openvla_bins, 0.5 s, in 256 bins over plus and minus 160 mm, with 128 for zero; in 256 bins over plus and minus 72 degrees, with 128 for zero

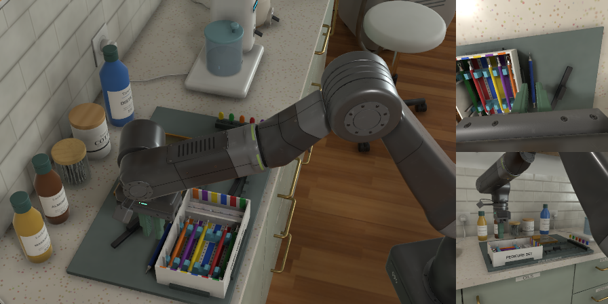R -144 151 1158, 0 71 70, -95 -21 21, 14. Base. Camera 1007, 0 -71 -70

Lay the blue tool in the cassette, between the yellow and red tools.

128 156 155 128 129 129 32 128 128 128
